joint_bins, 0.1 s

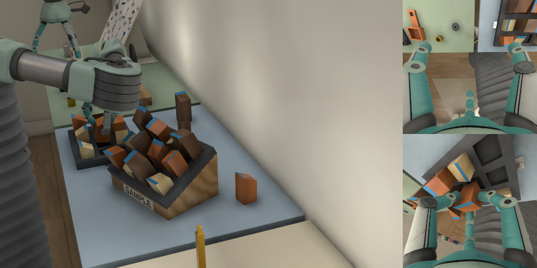R joints 65 68 -76 129 -117 78 37, 374 -226 87, 7 40 -92, -100 2 -6, 38, tips 0 -28 146, 22 13 146, -24 14 147. L joints 105 19 -92 104 -111 109 -41, 446 34 241, 0 0 -100, 0 -100 0, 142, tips 0 82 147, 71 -41 147, -71 -41 147. Torso joints 340. Base. Camera -422 -1354 681, 66 62 -43, 67 -74 -5

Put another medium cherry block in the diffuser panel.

128 127 127 129 124 130 131 41 128 128 128 128 128 128 128 128 128 128 128 128 128 128 128 128 255 128 128 128 128 128 128 128 128 128 128 128 128 128
